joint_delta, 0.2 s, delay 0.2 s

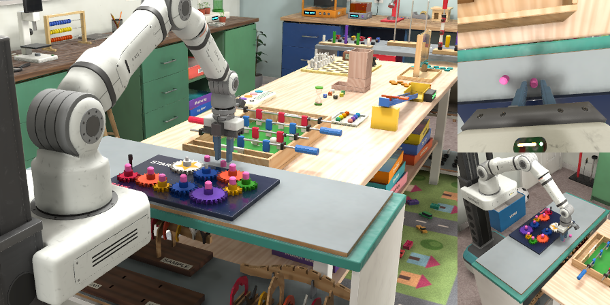R joints -3 59 76 0 45 3, 711 40 41, 0 0 -100, 0 -100 0, 27. Torso joints 535. Base. Camera -703 -770 637, 82 46 -34, 49 -87 0

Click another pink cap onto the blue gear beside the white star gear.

R500512499500489500500 B500500500
